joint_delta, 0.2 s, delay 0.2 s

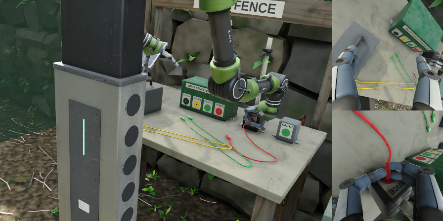R joints 15 16 75 1 -86 -102, 571 -261 41, 10 63 -77, -2 77 63, 5, tips 0 -11 127, 12 11 131, -12 11 131. L joints 7 -18 136 50 -75 104, 457 156 232, 52 -13 -84, 31 -89 33, 126, tips 0 75 145, 12 -74 147, -12 -74 147. Torso joints 717. Base. Camera -755 -596 552, 81 47 -35, 53 -84 9

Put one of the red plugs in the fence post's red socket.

R500499501500499499499t500498501i500501499m500500498 L500500501500500500500 B500500500
